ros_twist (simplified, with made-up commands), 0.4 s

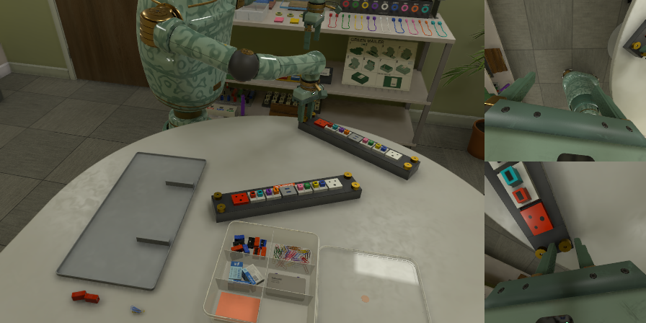R 530 12 54, -1 0 -100, -42 -91 0, 35. L 435 293 234, 0 0 -100, 0 -100 0, 110. Base. Camera 881 -1174 763, -37 71 -61, 88 47 1

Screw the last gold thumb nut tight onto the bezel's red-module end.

right_twist: {linear: {x: 0.001, y: 0.000, z: -0.001}, angular: {x: 0.02, y: 0.01, z: 2.24}}
right_gripper: {position: 0.035}
left_twist: {linear: {x: 0.000, y: 0.000, z: 0.000}, angular: {x: 0.00, y: 0.00, z: 0.00}}
left_gripper: {position: 0.110}
cmd_vel: {linear: {x: 0.000, y: 0.000}, angular: {z: 0.000}}
